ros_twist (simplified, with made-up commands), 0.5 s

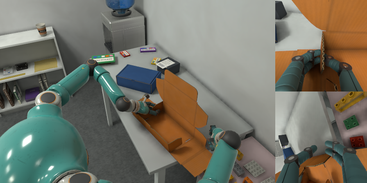R 710 -188 51, 35 57 -74, -33 -67 -67, 20, tips 0 -19 145, 12 18 147, -12 18 146. L 613 128 25, 84 -2 -55, -1 -100 3, 0, tips 0 8 145, 12 -7 146, -12 -7 146. Base. Camera 119 -612 855, 36 70 -62, 87 -49 -4

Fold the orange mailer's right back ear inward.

right_twist: {linear: {x: -0.122, y: 0.016, z: -0.008}, angular: {x: 0.00, y: -0.03, z: 0.02}}
right_gripper: {position: 0.021}
right_thumb: {thumb_x: 0.000, thumb_y: 0.000, thumb_z: 0.000}
right_index: {index_x: 0.000, index_y: 0.000, index_z: 0.000}
right_middle: {middle_x: 0.000, middle_y: 0.000, middle_z: 0.000}
left_twist: {linear: {x: 0.000, y: 0.000, z: 0.000}, angular: {x: 0.00, y: 0.00, z: 0.00}}
left_gripper: {position: 0.000}
left_thumb: {thumb_x: 0.000, thumb_y: 0.000, thumb_z: 0.000}
left_index: {index_x: 0.000, index_y: 0.000, index_z: 0.000}
left_middle: {middle_x: 0.000, middle_y: 0.000, middle_z: 0.000}
cmd_vel: {linear: {x: 0.000, y: 0.000}, angular: {z: 0.000}}
